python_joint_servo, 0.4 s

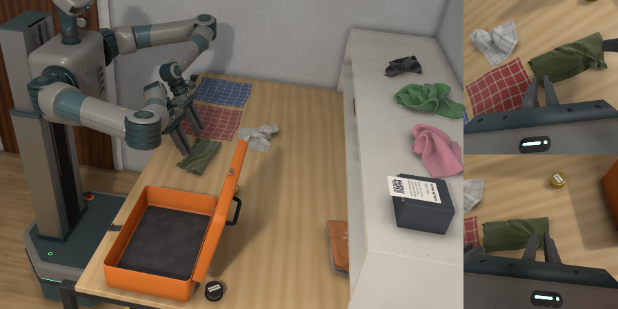R joints 95 27 -100 136 -118 93 -49, 515 -89 76, 47 -3 -88, -32 -94 -14, 16. L joints 99 31 -104 137 61 -85 90, 516 97 74, 46 -3 -89, -32 -94 -13, 16. Torso joints 590. Base. Camera 875 -1472 1068, -11 81 -57, 98 18 6
right.servo_j([1.664, 0.474, -1.742, 2.371, -2.056, 1.618, -0.862])
right.gripper.move(0.016)
left.servo_j([1.730, 0.533, -1.824, 2.394, 1.064, -1.475, 1.566])
left.gripper.move(0.016)
torso.move(0.590)
base.move(0.000, 0.000, 0.000)

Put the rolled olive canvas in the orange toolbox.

right.servo_j([1.653, 0.525, -1.643, 2.262, -1.873, 1.578, -0.766])
left.servo_j([1.800, 0.546, -1.819, 2.277, 1.292, -1.389, 1.140])
